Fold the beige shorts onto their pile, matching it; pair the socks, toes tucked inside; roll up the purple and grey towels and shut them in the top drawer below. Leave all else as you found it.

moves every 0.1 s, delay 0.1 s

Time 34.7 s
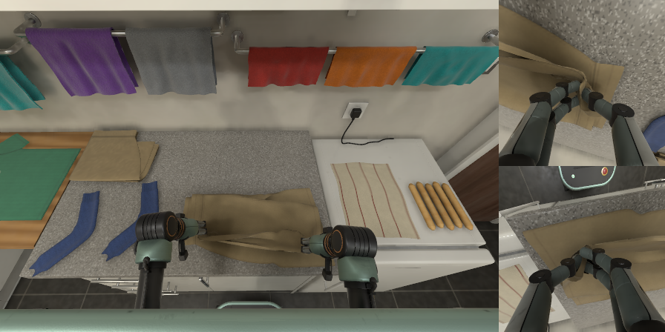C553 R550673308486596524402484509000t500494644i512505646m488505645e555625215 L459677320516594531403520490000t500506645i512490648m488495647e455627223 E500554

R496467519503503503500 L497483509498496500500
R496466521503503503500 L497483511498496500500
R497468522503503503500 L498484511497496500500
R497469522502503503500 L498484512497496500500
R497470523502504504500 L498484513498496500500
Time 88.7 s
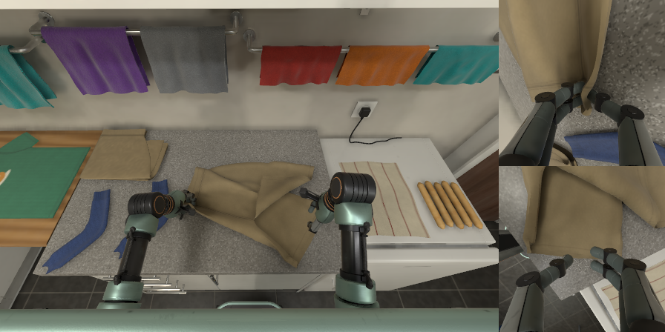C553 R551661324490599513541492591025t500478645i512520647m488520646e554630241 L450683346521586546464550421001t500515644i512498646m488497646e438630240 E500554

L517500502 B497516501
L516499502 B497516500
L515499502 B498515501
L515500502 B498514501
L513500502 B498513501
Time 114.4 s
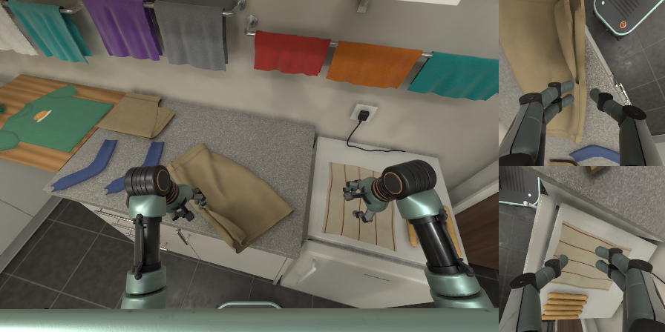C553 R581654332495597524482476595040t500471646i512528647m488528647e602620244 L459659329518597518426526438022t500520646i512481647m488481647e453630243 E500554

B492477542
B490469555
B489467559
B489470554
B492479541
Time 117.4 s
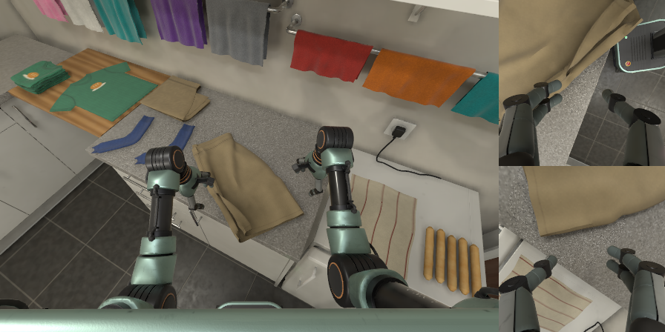C553 R548664360491599508467490594074t500454646i512545647m488545647e554621279 L465666345523597511487514402060t500539646i512462647m488462647e454627262 E500554

R472507524497497500500 L506505513493482498500
R473508523497496501500 L505505513494483499500
R471508524497496501500 L505505513494482499500
R472507523497496501500 L505505513494483499500
R476506520497497501500 L505504511495485500500
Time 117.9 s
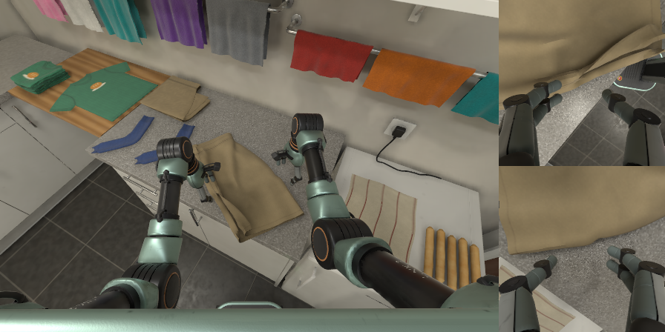C553 R533669373490599500461496592074t500454646i512545647m488545647e547609294 L468669353523597506519502402060t500539646i512462647m488462647e454624271 E500554

R479505518498497501500 L505503510496487500500
R482504515498498500500 L504503508497489500500
R486502510499498500500 L503502506498491500500
R491501506 L502500503499494500500
R493502504500499501500 L501500502499495500500
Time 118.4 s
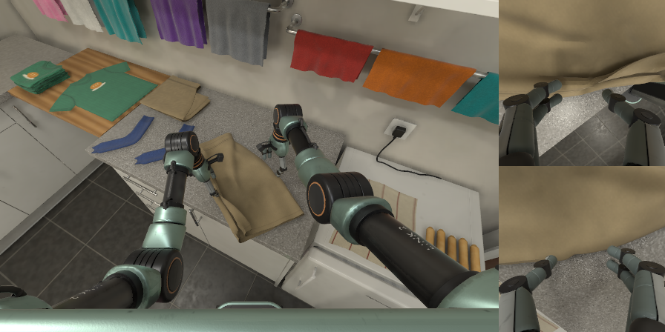C553 R523671381490599496457500590075t500454646i512545647m488545647e545592308 L470671358522598504539495408060t500539646i512462647m488462647e455621276 E500554

R496500501e501463521 L501500501499497500500
Re501479511
R501499496
hold
hold
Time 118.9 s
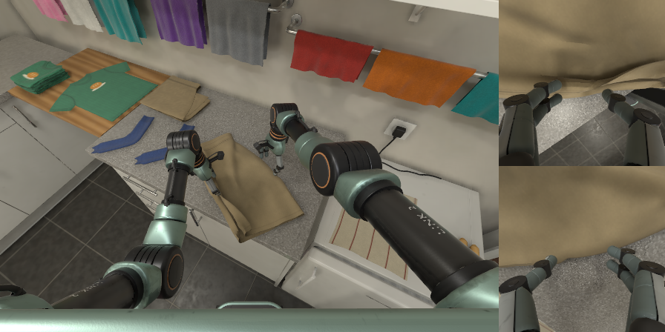C553 R522672383489599496457499590075t500454646i512545647m488545647e545582313 L470672359522598504542494410060t500539646i512462647m488462647e455621276 E500554

hold
hold
hold
L501499499
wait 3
R500501496e500503500 L500502499e500503502
R500508496e500510500 L500509499e500510502
R500515497e500517500 L500516499e500517502
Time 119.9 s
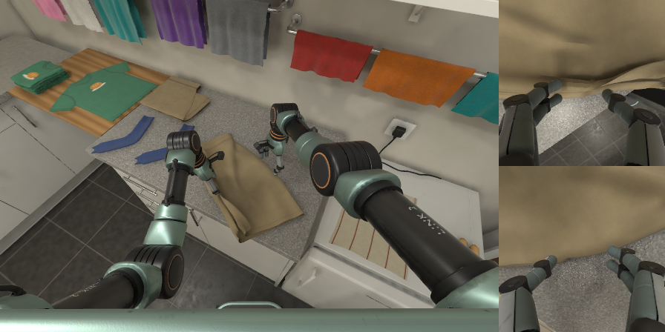C553 R522672383489599495457499590075t500454646i512545647m488545647e545583314 L470672359522598504542494409060t500539646i512462647m488462647e455622277 E500554

R501517497e500519500 L500518499e500518502
R501512498e500514500 L500513499e500514502
hold
hold
hold
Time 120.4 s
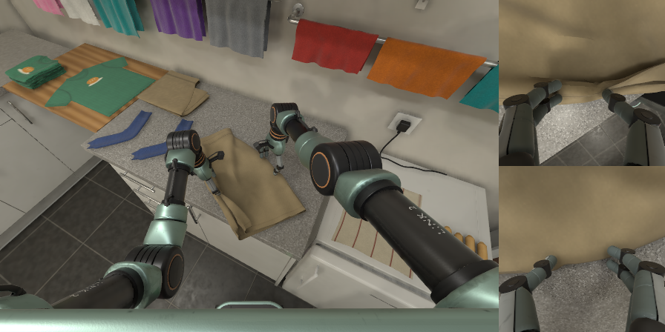C553 R522672383489599495457499590075t500454646i512545647m488545647e545582313 L470671358522598504542494409060t500539646i512462647m488462647e455621276 E500554

hold
hold
R500500496501498500500e500512494 L501501500500501500500
R499502495502496501500e499523488 L502502500501503500500
R498504494502495501500e499519490 L503503500502506500500
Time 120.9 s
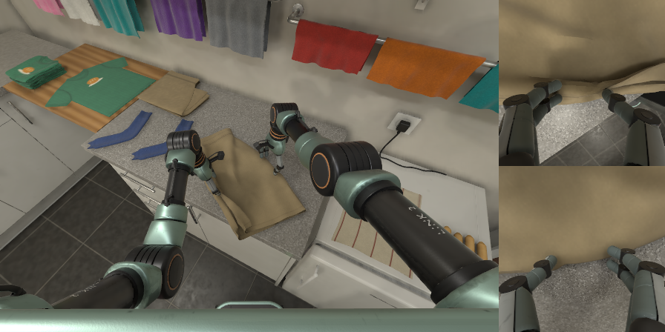C553 R521673383489599496455499589075t500454646i512545647m488545647e545588311 L470672359522598504541494409060t500539646i512462647m488462647e455621277 E500554

R497503494502494500500e499507496 L503503499502507500500
R497504494502493500500e498502500 L503504500502507500500
R497505495501492500500e499499499 L503504501502507500500
R498505495501492501500e499500501 L503505501502508499500
R497504496502493501500e499500500 L503504501502507499500
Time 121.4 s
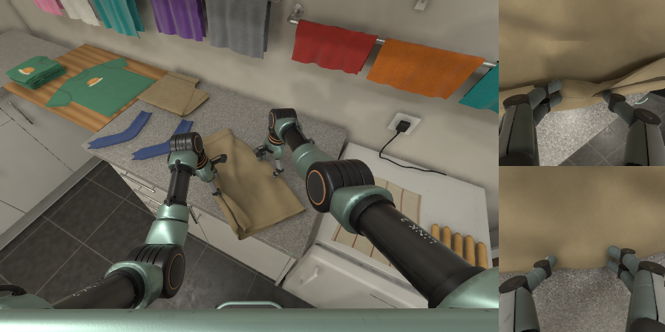C553 R520675381489599497444496583075t500454646i512545647m488545647e544590309 L472674360522597504530498404060t500539646i512462647m488462647e456621277 E500554

R498503495502495500500e499500499 L502503500501506500500m500499500
R499502495501496500500e499500500 L501502499501504500500
R500503496e500499500 L501501499
Re501499500
hold
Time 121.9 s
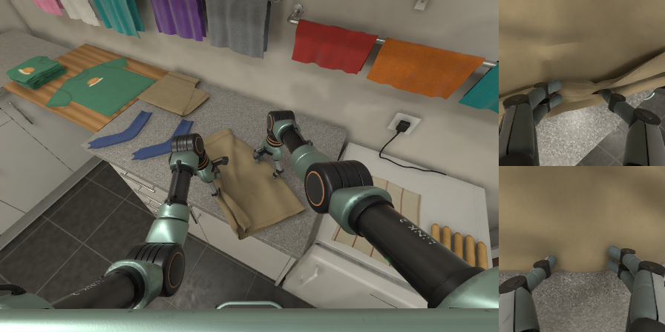C553 R519676381489599498439495579075t500454645i512545647m488546647e544590309 L473676360523597505522499402060t500539646i512462647m488462646e456620278 E500554

hold
R500502497500500500500t500505500i500495500m500495500 L500500499502500500500t500495500i500505500m500505500
R501502496499500499500e501481510 L500501499503500500500
Rt500505500i500495500m500495500e501481510 Lt500495500i500505500m500505500
Rt500505500i500495500m500495500 L501500499501500501500t500495500i500505500m500505500
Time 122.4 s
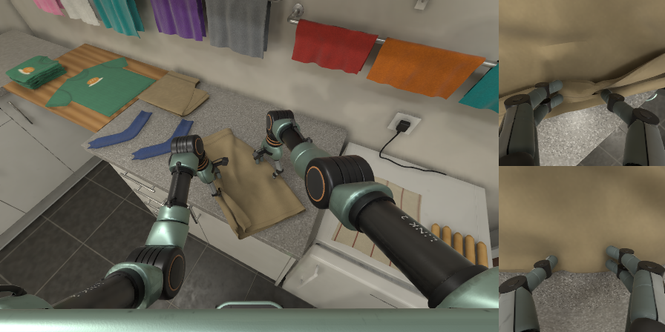C553 R519676380490599496438497579069t500456645i512542647m488542647e544585312 L472676360523597507522502403053t500536646i512465647m488465646e456621276 E500554

Rt500505500i500495500m500495500 Lt500494500i500505500m500505500
R500501497i500495500m500495500 L501500499500500500500t500494500i500506500m500505500
Rt500505500i500495500m500495500 L500500499t500494500i500506500m500505500
Rt500505500i500495500m500495500 Lt500494499i500506499m500505500
Rt500505500i500495500m500495500 Lt500494499i500506499m500505500
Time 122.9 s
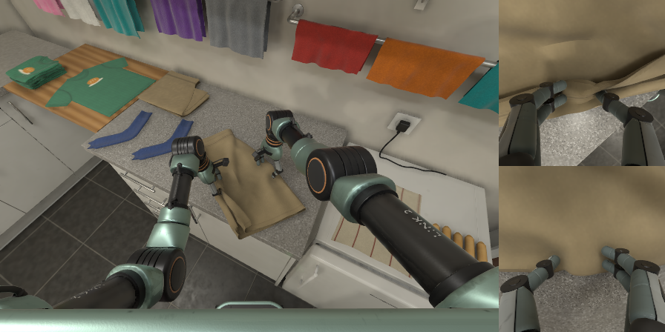C553 R519677380490599497438497579060t500459645i512535647m488537647e543584313 L473676360523597508522503403040t500528646i512471647m488471647e456621276 E500554

Rt500505500i500495500m500495500e501497502 Lt500494500i500506500m500505500
Ri500495500m500495500 L500499499m500505500
Rt500505501i500494500m500495500 Lt500495500i500505500m500505500
Ri500494500m500495500 Lt500494500i500506500m500505500
Rt500505500i500494500m500495500e501507497 Lt500494500i500506500m500505500
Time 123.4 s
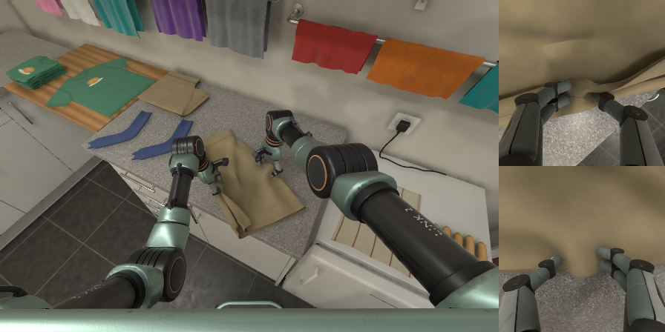C553 R519676381490599497438496579051t500463646i512528647m488533647e544583313 L473676360523597508522503403027t500521646i512477647m488477647e456621276 E500554

R502502497t500505500i500494500m500494500 Lt500494500i500506500m500505500
Rt500505500i500494500m500494500e501497502 Lt500494500i500506500m500506500
Rt500505500i500494500m500494500 Lt500494500i500506500m500506500
Rt500505500i500494500m500494500e501504499 Lt500493499i500506499m500506499
Rt500505500i500494500m500494500 Lt500493499i500507499m500507499
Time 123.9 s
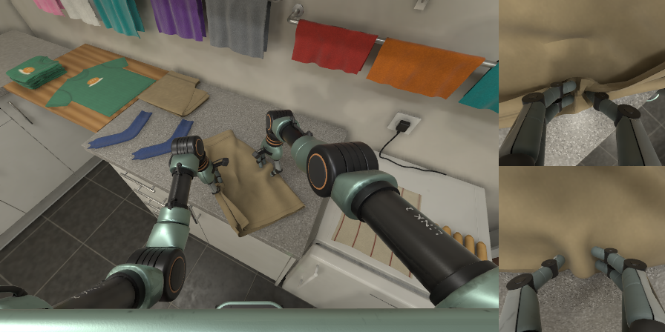C553 R519676381490599497438496579039t500467646i512520647m488526647e544583313 L473676360523597508522503403013t500514646i512485647m488482647e456621276 E500554

R500502497t500506500i500494500m500494500e501509494 Lt500493499i500507499
Ri500494500m500494500 Lt500494500m500506500
Rt500506500i500493500m500494500 Lt500498499i500507499m500506499
R501502496t500506499i500493499m500493499 Li500507499m500507499
Rt500506500i500493499m500493499 Li500508499m500507499
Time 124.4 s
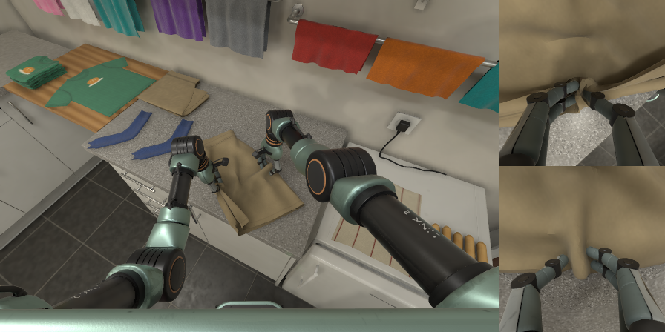C553 R519676381490599497438496579026t500472646i512512648m488519647e543585312 L473676360523597508522503403006t500511647i512489648m488487647e456621276 E500554

Rt500505500i500493499m500494499 Li500508499
Rt500505500i500494500m500495500e501497501 Li500504499m500507499
Rt500505500i500494500m500495500 Lm500507499
Rt500501500i500493499m500495500 Lm500508499
Ri500493499m500494500 Lt500492497i500508497m500507497
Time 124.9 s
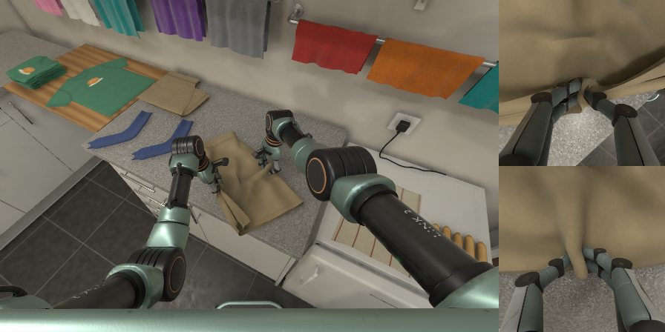C553 R519676381490599497438496579016t500476646i512506648m488512647e544584313 L473676360523597508522503403004t500512647i512491648m488491648e456621276 E500554

Ri500496498m500494499 Lt500480490i500517492m500516492
Rm500493499 Lt500470483i500525487m500523487
R502502496m500493499 Lt500468480i500527485m500525486
hold
Rm500493499
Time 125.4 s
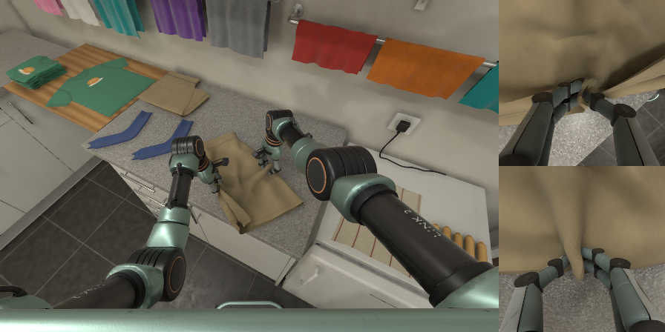C553 R519676381490599497438496579014t500475646i512505647m488506648e544584313 L473676360523597508522503403000t500508645i512494647m488494646e456621276 E500554

Rm500498499
Rt500515495i500488495m500489495
Rt500526489i500480489m500481489
Rt500532484i500475485m500476486
Rt500528486
hold
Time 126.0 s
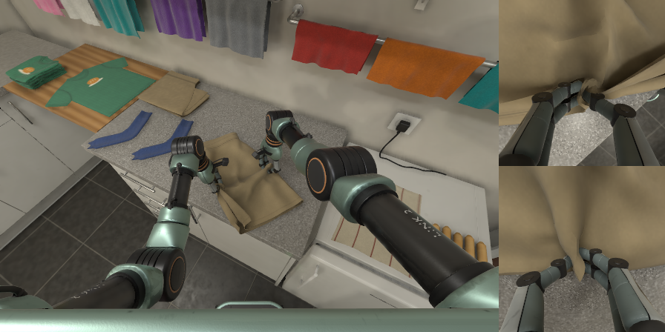C553 R519677381490599497438496579003t500481644i512501645m488502645e544584312 L473676360523597508522503403000t500508645i512494647m488494646e456621276 E500554

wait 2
R501495498500502500500e500516492 L499494499500499499500
R501489498500504500500 L498487498499497498500
R501481496501506499500 L496480497500496498500
R501473496501507498500 L496474497500495498500
R501471496501508498500 L496472496501494499500
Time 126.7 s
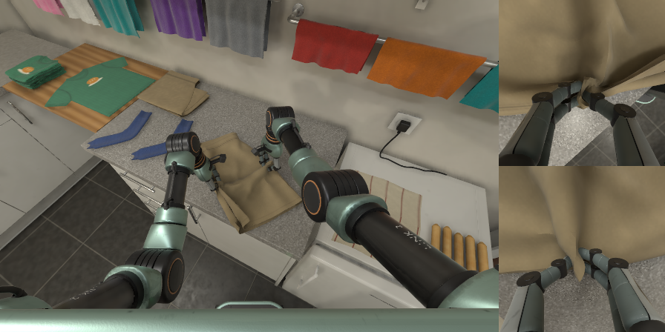C553 R519670380491600498444496583003t500482644i512501645m488502645e542597304 L471669359525596509527501404000t500508645i512494647m488495646e455622274 E500554

R501471498501508499500 L496471497501494499500
R501472498500508500500 L496472497500494499500
R501473499498508501500 L496473498500494500500
R501478499498507502500 L497478498500495500500
R501485499499504501500 L498485498500497500500m500522487
